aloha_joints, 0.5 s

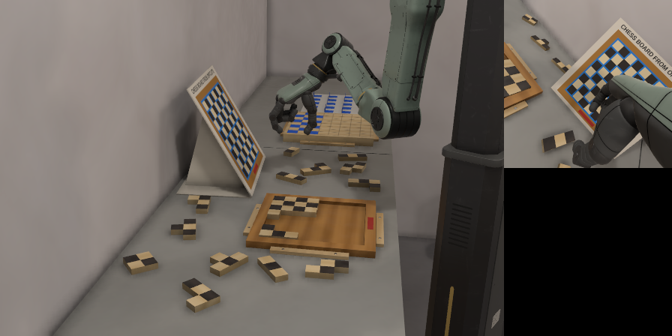R joints 31 2 114 39 -104 -66, 472 -84 153, 2 1 -100, 66 75 2, 39, tips 20 14 144, 20 94 140, 8 52 90, -13 49 79. Torso joints 826. Base. Camera -549 1293 660, 61 -72 -34, -76 -65 0
[0.536, 0.034, 1.991, 0.674, -1.816, -1.153, 0.34, 0.020, 0.014, 0.144, 0.020, 0.094, 0.140, 0.008, 0.052, 0.090, -0.013, 0.049, 0.079, 0.826, 0.000, 0.000, 0.000]

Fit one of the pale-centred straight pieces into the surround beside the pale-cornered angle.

[0.490, 0.180, 1.518, 0.659, -1.919, -1.815, 0.20, 0.022, 0.026, 0.129, 0.022, 0.086, 0.130, 0.008, 0.052, 0.090, -0.013, 0.049, 0.079, 0.826, 0.000, 0.000, 0.000]
